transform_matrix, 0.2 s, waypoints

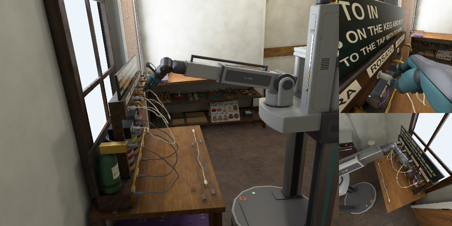R 820 -71 427, 61 4 -79, 8 -100 1, 0, tips 16 45 122, 19 61 122, 6 37 81, -8 28 68, -16 30 58. Base. Camera 657 1387 798, 2 -94 -34, -100 1 -8
matrix: 0.786 0.075 0.614 0.820 0.065 -0.997 0.040 -0.071 0.615 0.008 -0.788 0.427; gripper: 0.000; thumb: 0.016 0.045 0.122; index: 0.019 0.061 0.122; middle: 0.006 0.037 0.081; ring: -0.008 0.028 0.068; little: -0.016 0.030 0.058
base: 0.000 0.000 0.000

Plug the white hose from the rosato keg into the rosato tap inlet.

matrix: 0.781 0.092 0.618 0.838 0.075 -0.996 0.053 -0.068 0.620 0.005 -0.785 0.427; thumb: 0.020 0.079 0.102; index: 0.022 0.029 0.108; middle: 0.007 0.036 0.078; ring: -0.008 0.028 0.064
